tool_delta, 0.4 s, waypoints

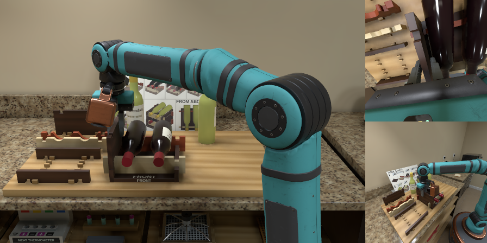R -196 426 1030, 0 100 0, 100 0 0, 24. Camera 1450, 0 36 93, 100 0 0

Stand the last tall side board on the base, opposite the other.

R499500493500499500499
